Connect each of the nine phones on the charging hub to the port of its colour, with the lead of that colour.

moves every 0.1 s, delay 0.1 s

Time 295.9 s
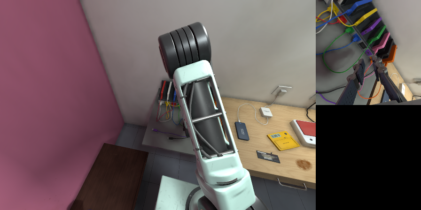C550 R561660371531558575544421543022e515535316

R495498497497496505500e582484493
R495499497497496505500e579491490
R496498498498495505500e574497486
R496498497497495505500e567501483
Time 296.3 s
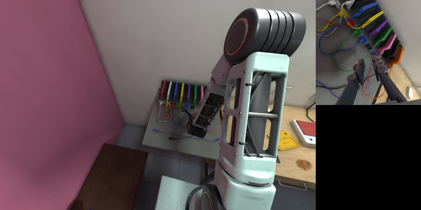C550 R558659368522564574547427550022e549528314

R496499496497496505500e563505482
R493500495497495505500e565511479
R491501493496492507500e569515470
R489501491495490509500e565516464
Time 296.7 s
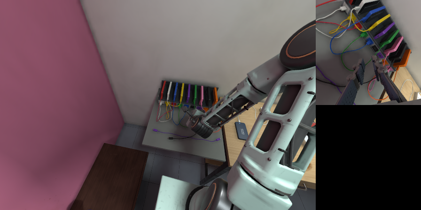C550 R554659366511569571548433557022e576529306

R487502489494489510500e556517464
R484504488493488511500e546516466
R484505487493488511500e536515470
R484507487493488511500e528515475
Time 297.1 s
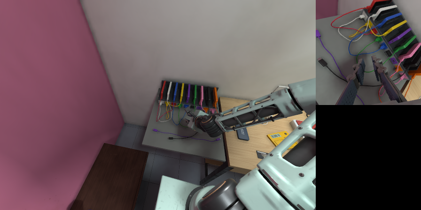C550 R547661360486576563546449573022e602537289

R484509488493487511500e522515481
R485511488492487512500e519515487
R485512488492488512500e516516493
R485512488492488511500e511515499
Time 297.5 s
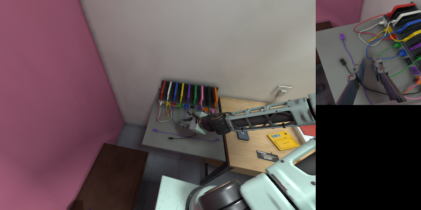C550 R540665354462578549538465586022e611544283

R485513488492488511500
R485513489493488511500
R486515490493488511500
R487517491492488510500e494513526
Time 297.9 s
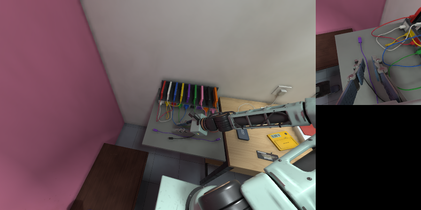C550 R534670350444575534528479594022e613549286

R489519492492488510500e489514532
R490521494493488510500e488518534
R494521496493489510500e488521533
R497521498494490508500e487521531
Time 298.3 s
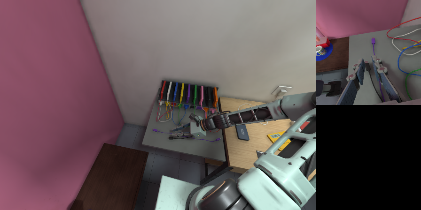C550 R529680346426566511510494599022e608559302

R499519499495493506500e487519526
R500516500497495504500e489515520
R500509501e493507511
R500503500
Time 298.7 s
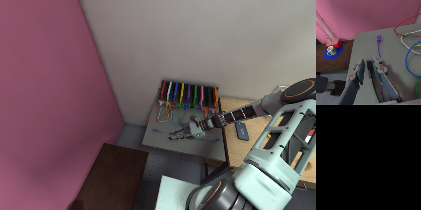C550 R529687346421561502502500600022e604565310

hold
hold
R498508499499500500500e496505506
R496516498e494511511
